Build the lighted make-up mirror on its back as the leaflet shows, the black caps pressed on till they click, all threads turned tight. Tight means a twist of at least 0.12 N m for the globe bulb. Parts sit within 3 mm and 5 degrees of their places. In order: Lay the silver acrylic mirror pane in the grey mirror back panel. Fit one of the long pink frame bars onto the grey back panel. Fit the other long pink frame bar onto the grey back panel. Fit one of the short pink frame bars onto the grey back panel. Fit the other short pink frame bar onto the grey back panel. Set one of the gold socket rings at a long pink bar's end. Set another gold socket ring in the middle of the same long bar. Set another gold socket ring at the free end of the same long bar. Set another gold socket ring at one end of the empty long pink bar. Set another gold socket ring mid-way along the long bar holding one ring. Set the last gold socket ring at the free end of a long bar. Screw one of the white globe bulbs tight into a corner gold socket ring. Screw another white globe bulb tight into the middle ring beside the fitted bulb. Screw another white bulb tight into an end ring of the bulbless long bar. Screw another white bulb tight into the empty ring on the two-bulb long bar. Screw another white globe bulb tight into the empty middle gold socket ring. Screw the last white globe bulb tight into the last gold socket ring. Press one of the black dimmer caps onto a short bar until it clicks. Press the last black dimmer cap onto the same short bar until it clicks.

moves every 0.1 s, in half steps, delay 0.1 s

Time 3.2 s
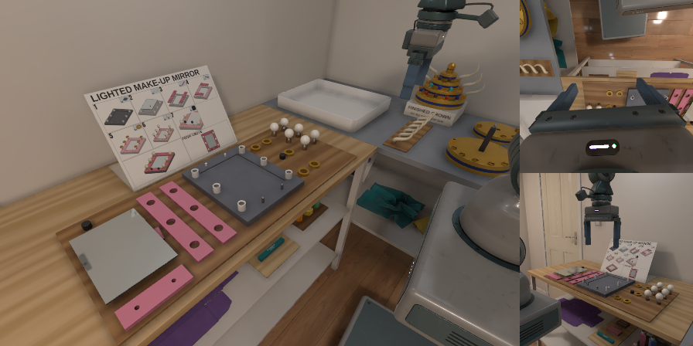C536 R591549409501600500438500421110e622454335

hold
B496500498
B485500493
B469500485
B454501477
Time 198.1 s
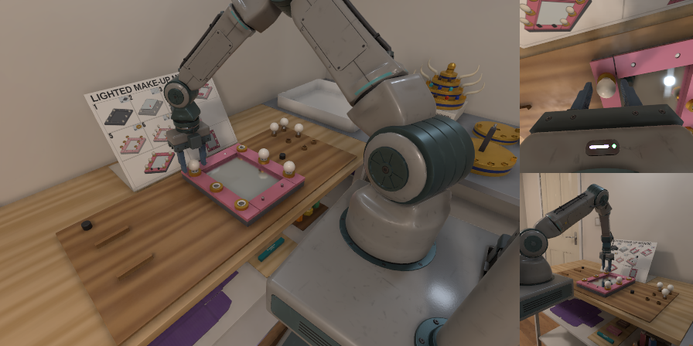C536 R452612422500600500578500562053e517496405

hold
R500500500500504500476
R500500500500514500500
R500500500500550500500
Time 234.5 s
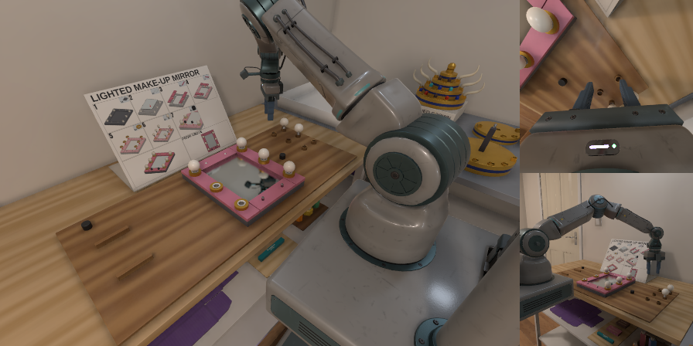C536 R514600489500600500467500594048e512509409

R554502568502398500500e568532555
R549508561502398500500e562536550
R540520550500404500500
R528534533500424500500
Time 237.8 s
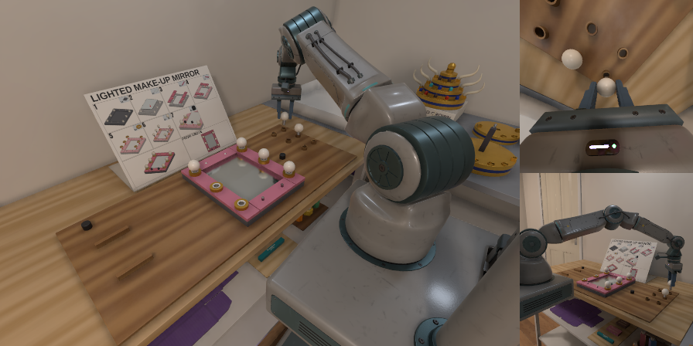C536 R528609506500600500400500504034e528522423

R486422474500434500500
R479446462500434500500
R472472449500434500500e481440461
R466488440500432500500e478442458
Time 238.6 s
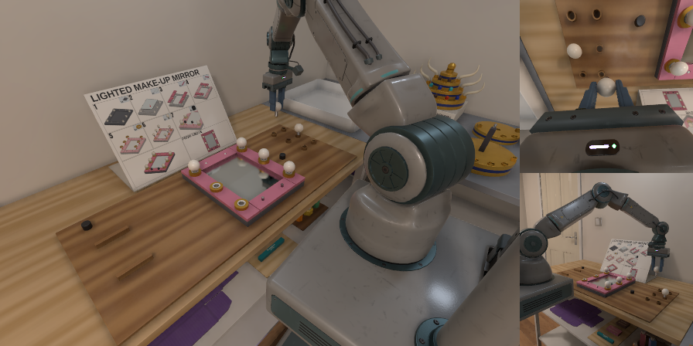C536 R516594485500600500442500418034e525494407

R464500430500432500500
R464500430500432500500
R462500431500434500500
R462498431500434500500
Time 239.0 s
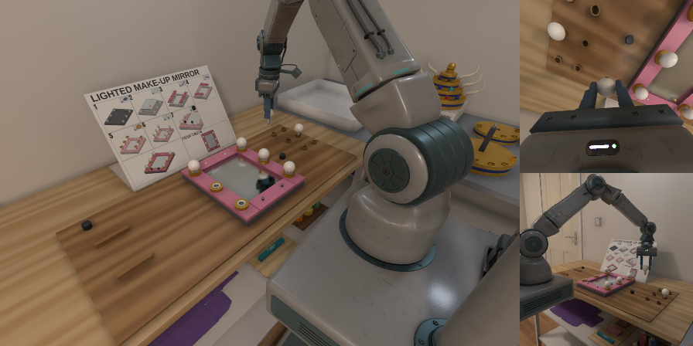C536 R508594471500600500486500401034e526486400

R462498431500432500500
R464500430500432500500
R464500430500434498500
R462500431500434498500
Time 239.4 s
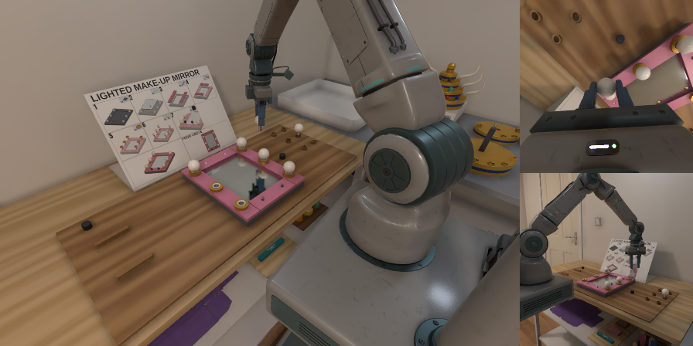C536 R501594457500600500533500406034e527480393

R461500429500434500500
R464500430500434500500
R464498430500434500500
R462500431500432500500
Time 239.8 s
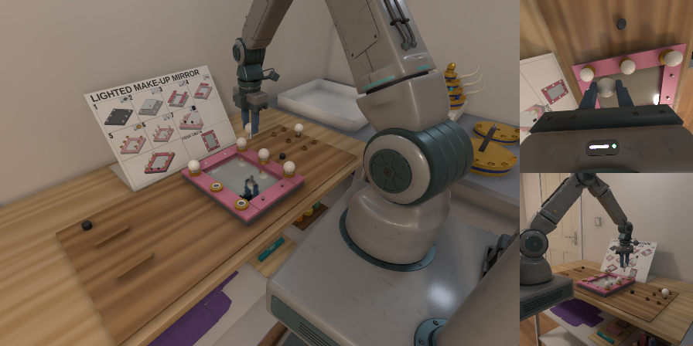C536 R493594443500600500572500431034e527475388

R462500431500432500500
R462500431500434500500e495486477
R461500429498434500500e493486477
R461500429498434500500e496490480
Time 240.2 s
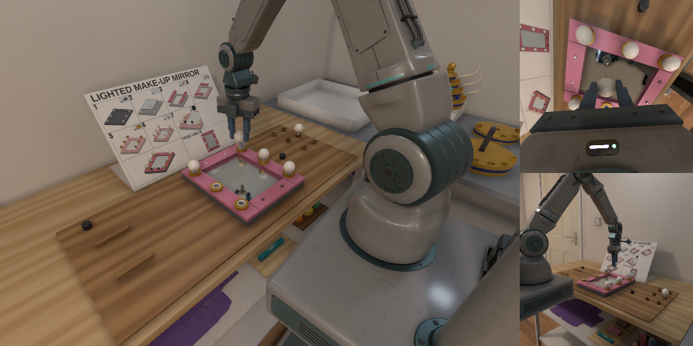C536 R485594429500600500596500472034e527472383

R464500432500434500500
R464500432500434500500
R464502430500434500500
R465504434500434500500
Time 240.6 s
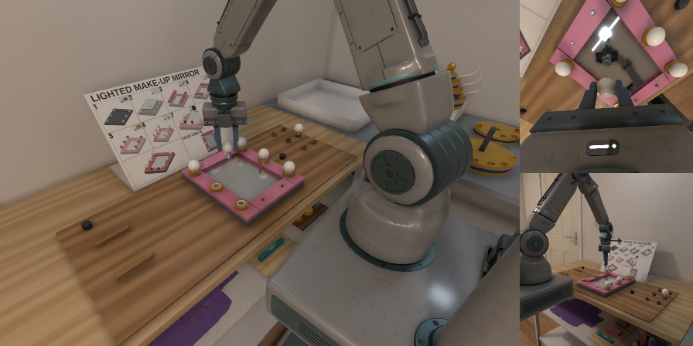C536 R478594417500600500599500513034e526471380

R468512441500434500500
R473524451500434500500
R480542464500444500500
R486554474500456500500
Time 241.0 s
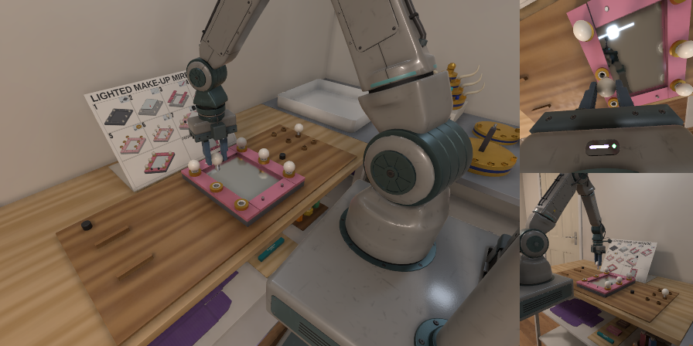C536 R472599405500600500580500560034e523472381

R493544487498472500500
R499524496498486500500
R502508502500494502500
hold
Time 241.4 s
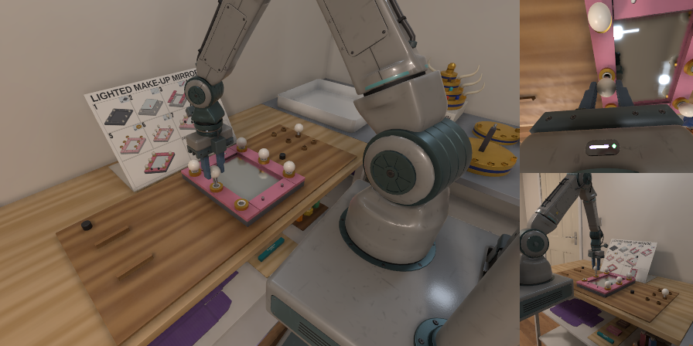C536 R471605403500600500571500570034e520476384

R498502500
hold
hold
hold
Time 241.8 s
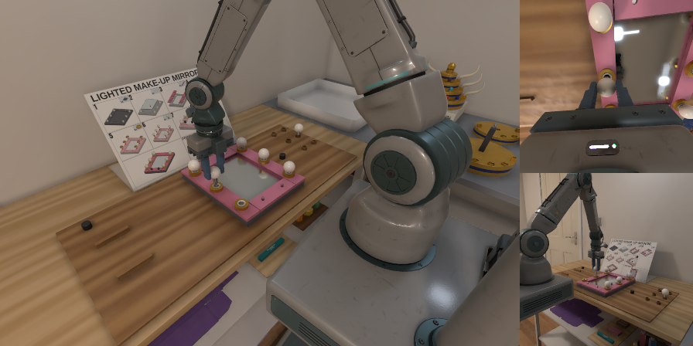C536 R471606403500600500571500570034e520476384

hold
R502504502
R502508502
R502512502
R500514500
R500518500
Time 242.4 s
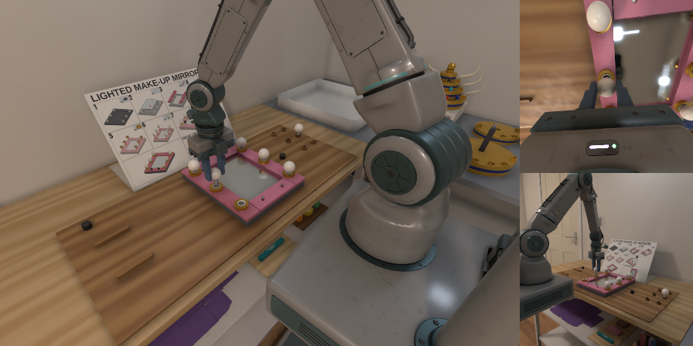C536 R471608403500600500571500570034e519477385

R500522500
hold
R500506500
hold
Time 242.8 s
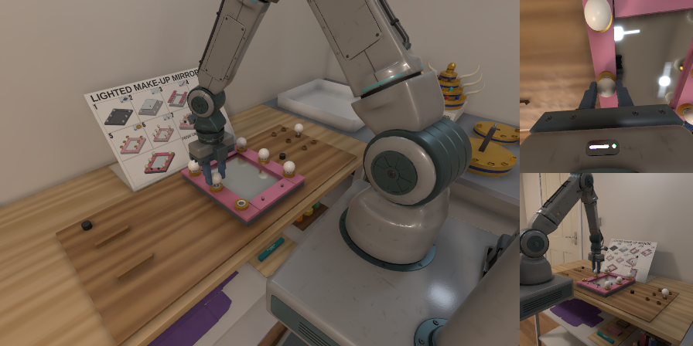C536 R471610403500600500571500570034e518479386

hold
R500502500500544500500
R500502500500588500500
R500502500500612498500e469494462
R500502500500614498500
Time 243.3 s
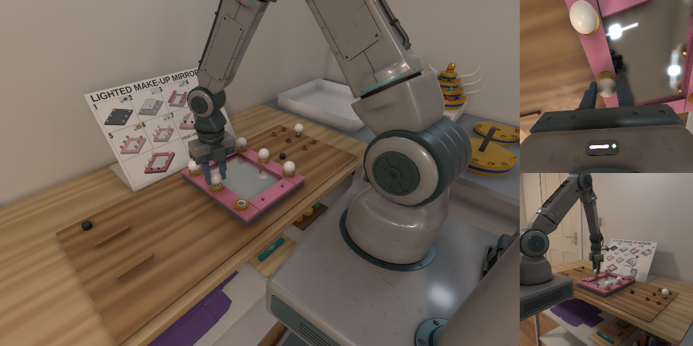C536 R471611403500600500592500539034e514478382

R500502500500614500500
R500502502500614500500
R500502502498614500500
R500502500500614500500
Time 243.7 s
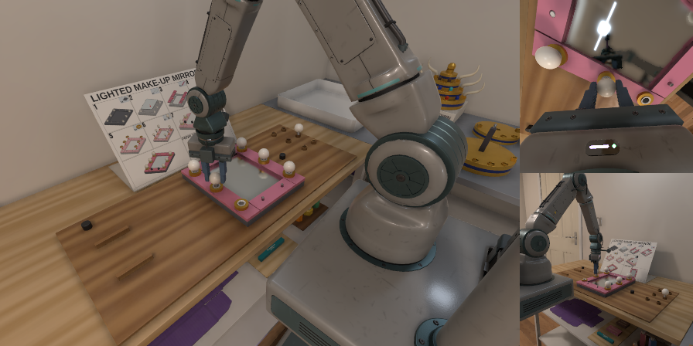C536 R471611403500600500592500462034e509477375

R500502500500614500500e469502462
R500502500500614500500
R500502500498614500500
R500502502498614500500
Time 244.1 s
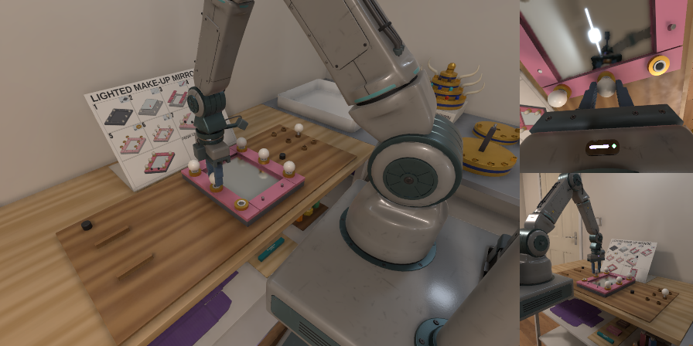C536 R471611403500600500537500407034e504478368

R500502500500614500500
R500502500500612498500
R500502500498612498500e471512461
R500502500498612500500
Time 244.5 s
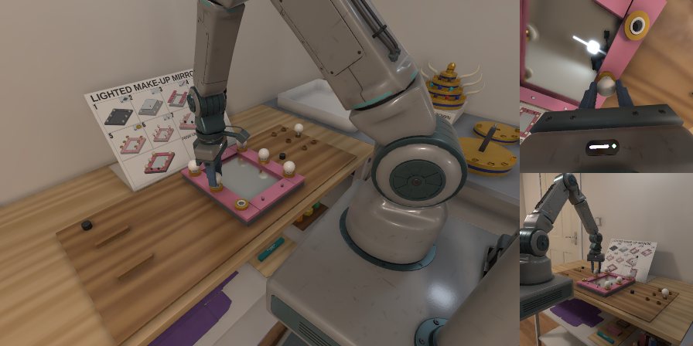C536 R471611403500600500460500408034e499479361

R500502500500614500500
R500502500500614500500
R500502500498612500500
R500502500498612500500e469520464
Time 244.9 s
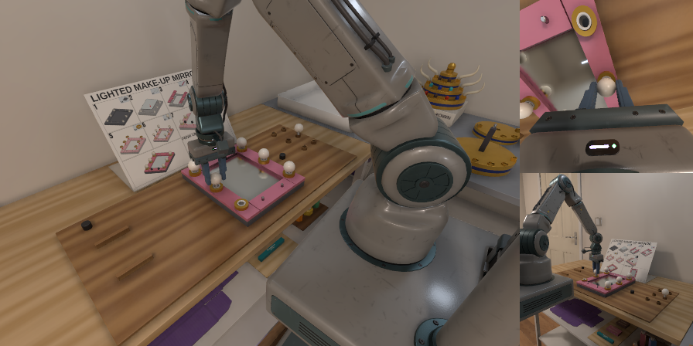C536 R471611403500600500407500464034e494482354

R500502500500612500500
R500502500500612500500
R500502500500614500500
R500502500498614500500
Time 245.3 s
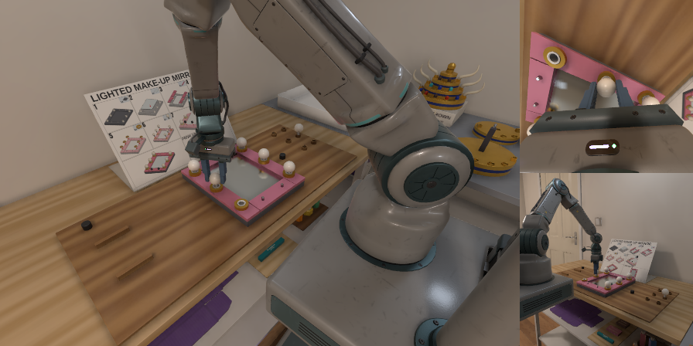C536 R471611403500600500409500541034e488486347

R500504500500612500500
R500504500500612500500e471532463
R500504500500612500500
R500504500500614500500
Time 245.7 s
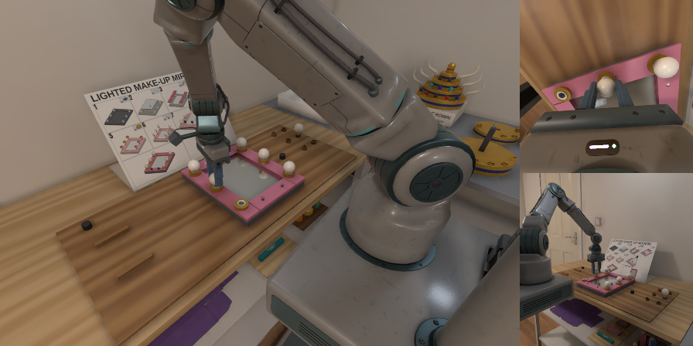C536 R471611403500600500456500590034e484490342

R500504502498614500500
R500504502498612500500e475536471
R500504500500612500500
R500504502500614498500
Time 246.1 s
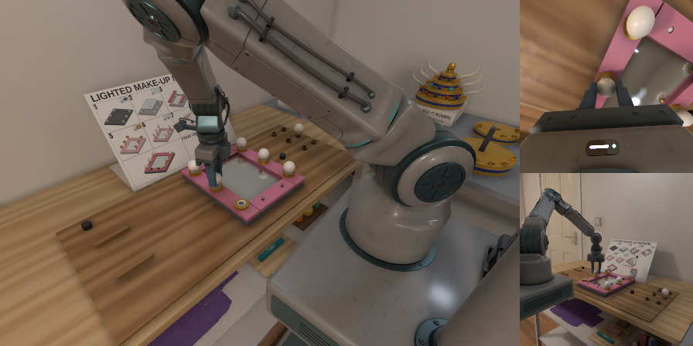C536 R471611403499600500542500591034e478498334

R500504502498614500500
R500504502498606500500e483534479
R500504502500568500500
R500502502500528498500
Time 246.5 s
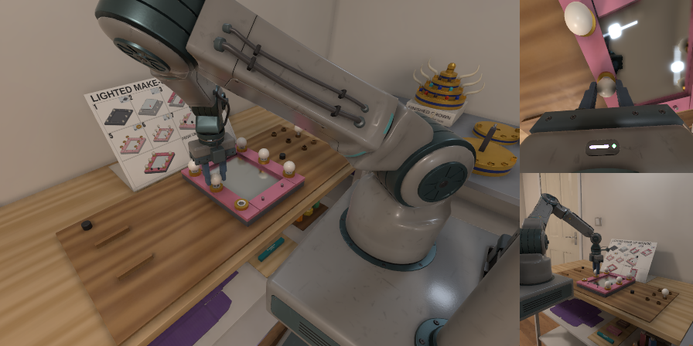C536 R471611403499600500593501537034e475504330

hold
hold
R500502502502494500518
R500502502502484500500
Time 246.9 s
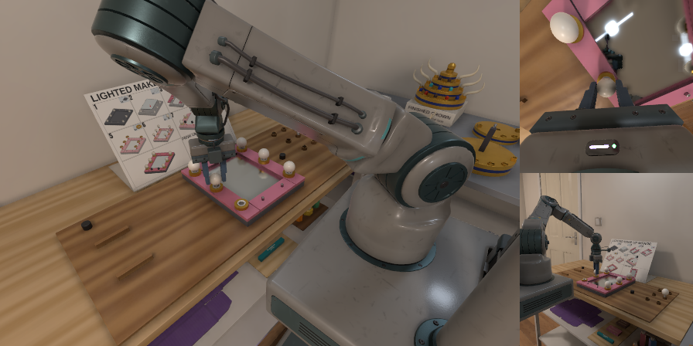C536 R471611403500600499595500532034e475504330

R500502500502448500500
R502500500500410500500
R502500500500390500500
R500500500500386500500e516472525
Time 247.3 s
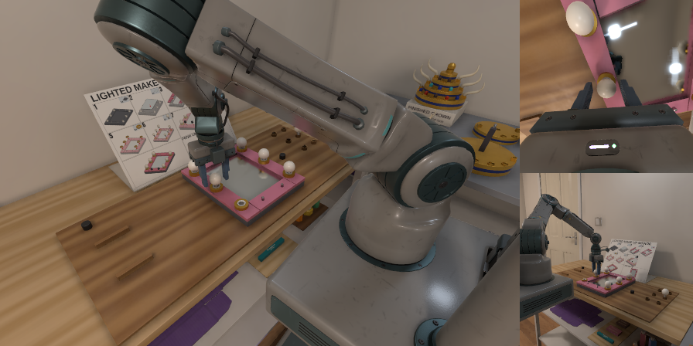C536 R471611403500600500573500569052e478499333

R500500500502384500500
R500500500502384500500
R500500500500384500500
R500500500500384500500e521472530
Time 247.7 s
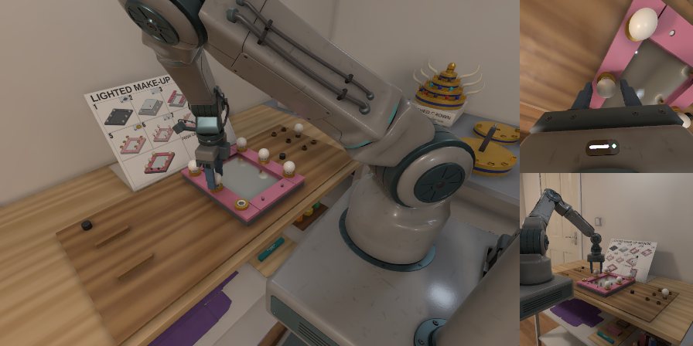C536 R471612403500600500501500600052e482493339

R500498500500384500500
R502498500502386500500
R500498502500386500500
R500500500500384500500
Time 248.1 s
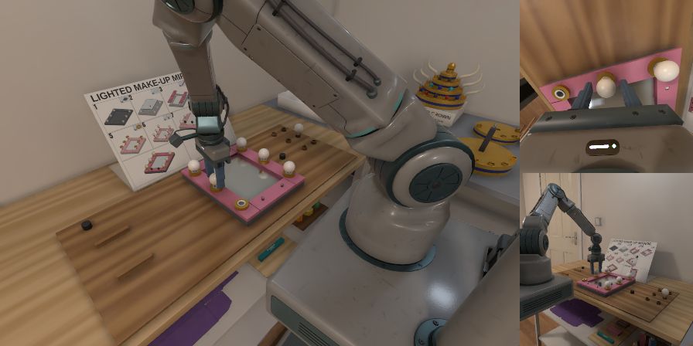C536 R471611403500600500428500570052e487487346

R500500500500384500500e524478534
R500500500502384500500
R500500500502386500500
R500500500500386500500
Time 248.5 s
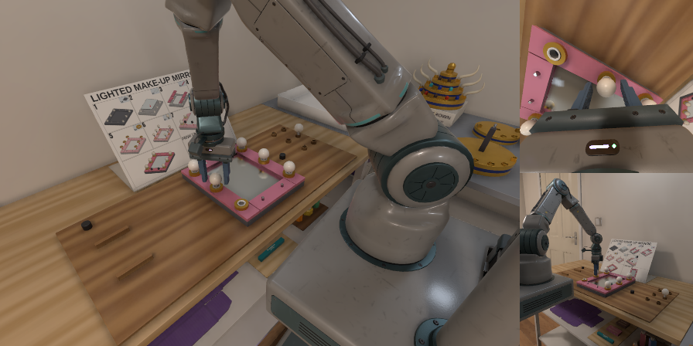C536 R471611403500600500400500495052e492483353

R502500500500386500500
R500500500500384500500
R500498500500384500500
R500498500500386500500e523490530
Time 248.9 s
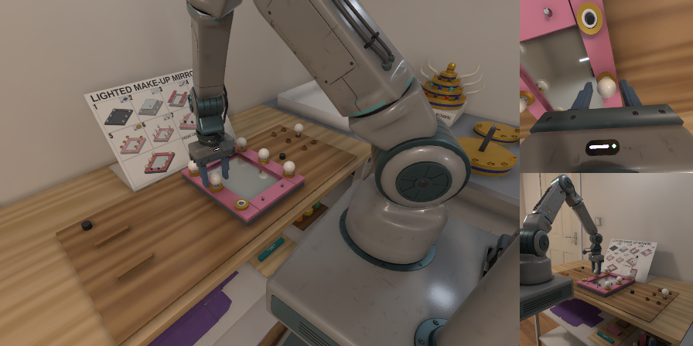C536 R471612403500600500435500424052e498480361

R500500500502386500500
R500500500502384500500
R500500500500384500500
R502500502500386500500
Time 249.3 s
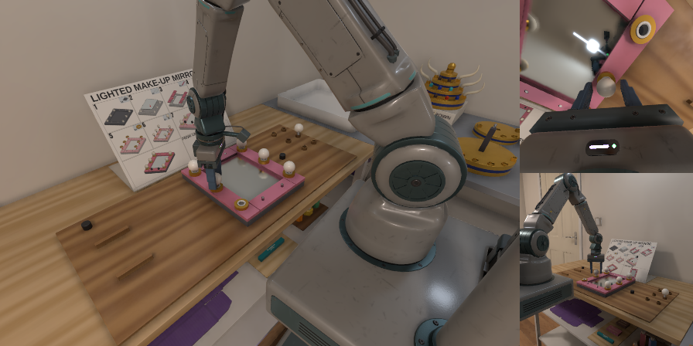C536 R471611403500600500500500400052e501479365

R500500500500386500500
R500500500500386500500
R500498500500386500500
R500500500502386500500e521498528
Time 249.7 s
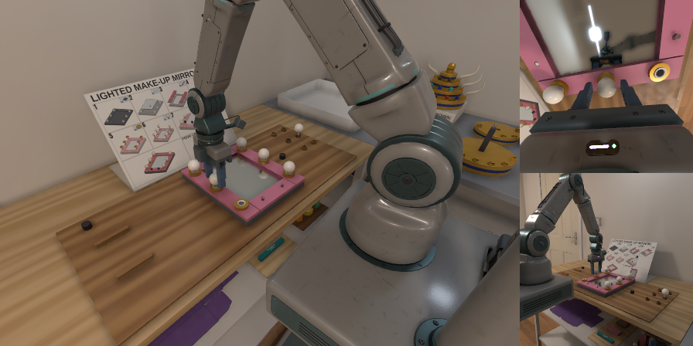C536 R471612403500600500572500431052e507478373

R500500500502386500500
R500500500500384500500
R500500500500384500500e526504533
R502500500500392500500
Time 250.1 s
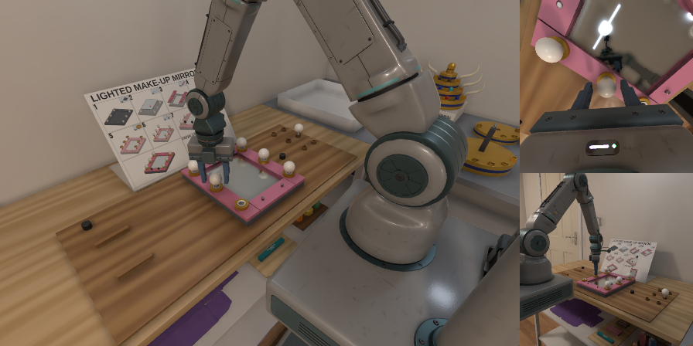C536 R471611403500600500599500515052e513478381

R502500498500430500500
hold
hold
hold
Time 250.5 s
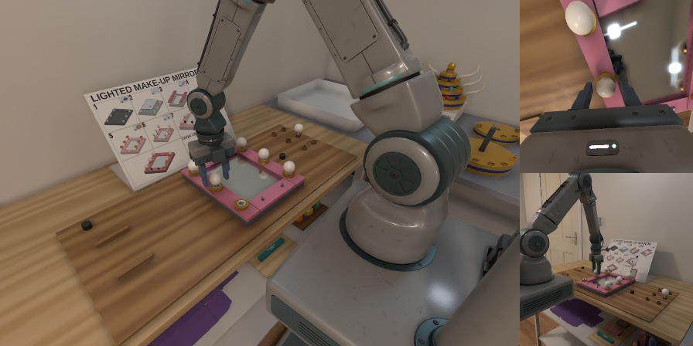C536 R471611403500600500585500553052e515479384

hold
R500500500500504500479
R500500500500514500500
R500500500500552500500
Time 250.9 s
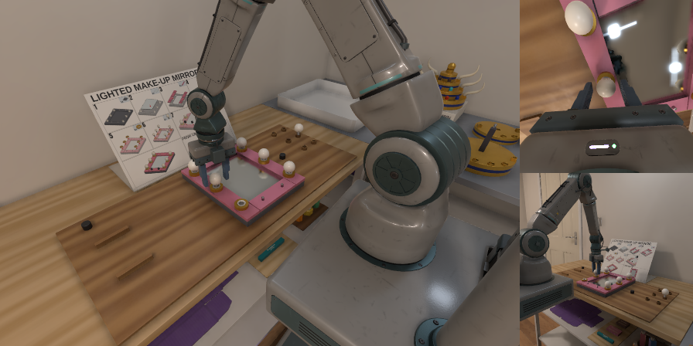C536 R471611403500600500586500551034e515478383

R500500500500590500500
R500500500500610500500e474496465
R500500500498614500496
R500500500498616500500
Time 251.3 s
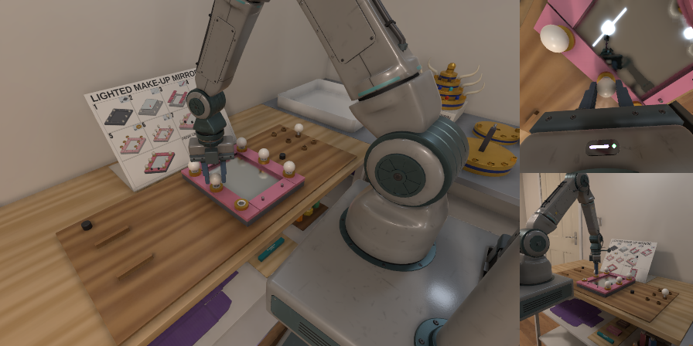C536 R471611403500600500600500503034e512478379

R500500502500616500500
R500500502500614500500e471500461
R500500502500614500500
R500500500500616500500
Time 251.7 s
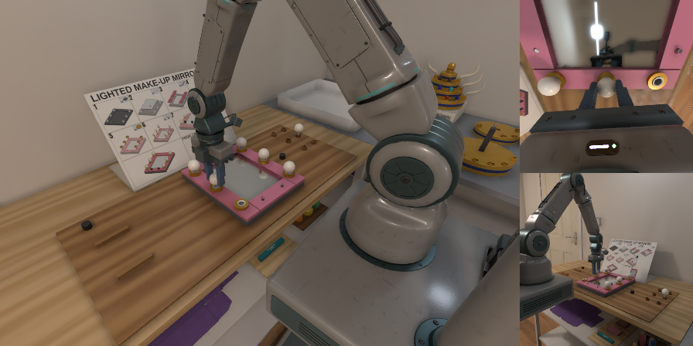C536 R471612403500600500563500423034e505478371

R500500500500616500500
R500500500500614500500
R500502500500614500500
R500502500500614500500
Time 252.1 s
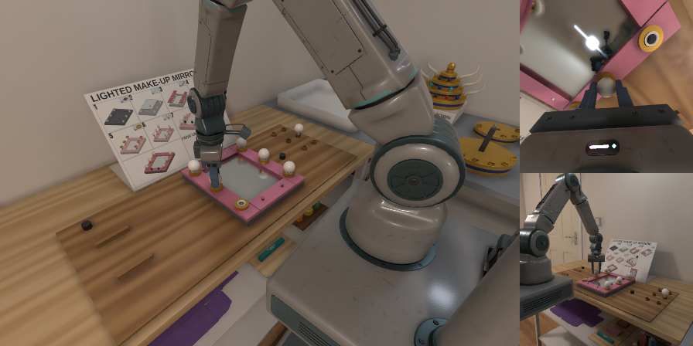C536 R471612403500600500497500400034e501479366

R500502500498616500500e471514461
R500502500498616500500
R500502500498614500500
R500502500498614500500
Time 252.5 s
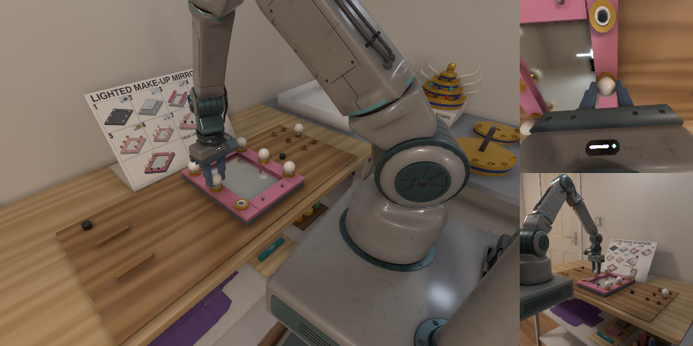C536 R471612403500600500419500441034e494482356

R500502500498614500500
R500502500500616500500
R500502500500616500500e468524460
R500502500500616500500
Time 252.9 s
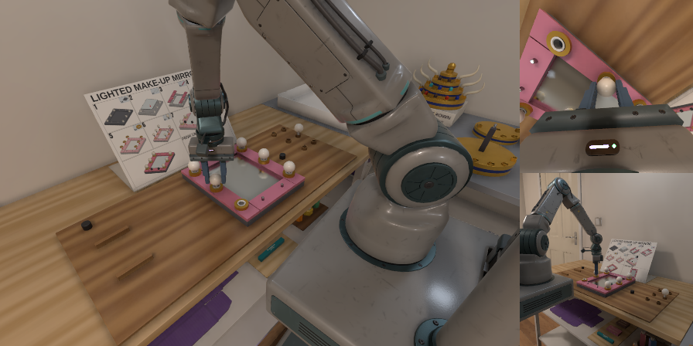C536 R471612403500600500400500507034e490484351

R500502500500614500500
R500502500500614500500
R500502500500614500500e474530465
R500502500500616500500
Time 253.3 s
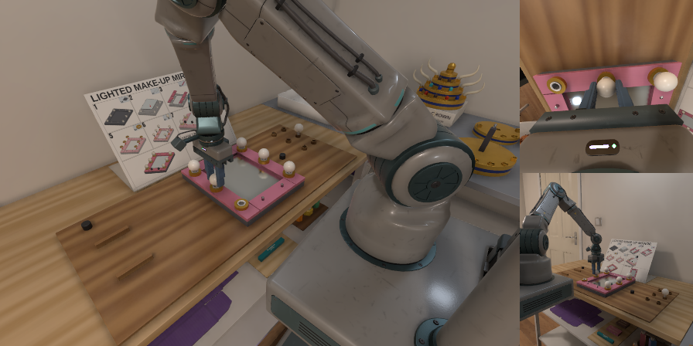C536 R471612403500600500444500583034e484491342

R500502500500616500500
R500502500498616500500e477534468
R500502500498614500500
R500502502500614500500
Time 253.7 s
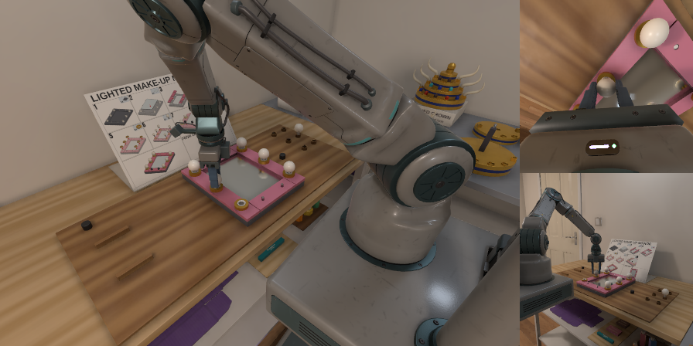C536 R471612403500600500522500598034e479497335

R500502502500616500500
R500502502498616500500e480534476
R500502502498608500500
R500502502500570500500
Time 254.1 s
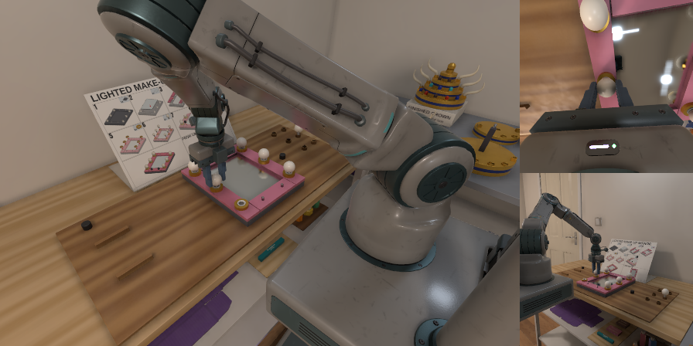C536 R471612403500600500585500552034e475503330

R500502502500530500500
hold
hold
R500502502500494500519
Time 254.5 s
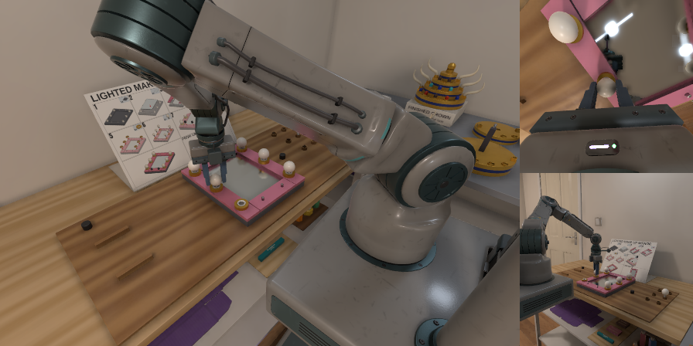C536 R471612403500600500595500532034e475504330

R500502502500484500500
R500502500500448500500
R500500498500410500500e511478514
R500500500502390500500
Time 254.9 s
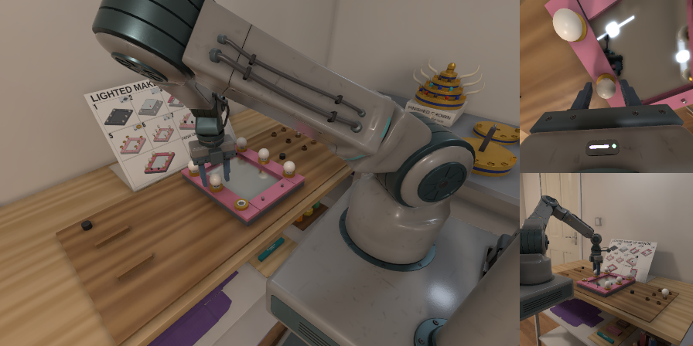C536 R471612403500600500585500553053e476502332

R500500500502386500500
R500500500500384500500e518468527
R502498500500384500500
R500500502500384500500
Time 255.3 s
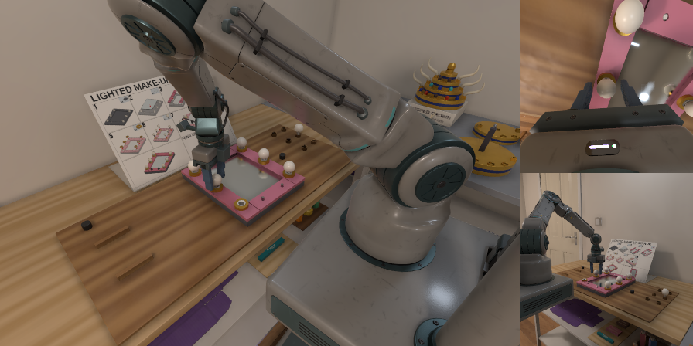C536 R471612403500600500520500598053e480496337

R500500500500384500500e521472530
R500500500500384500500
R500498500500386500500
R502498500500386500500
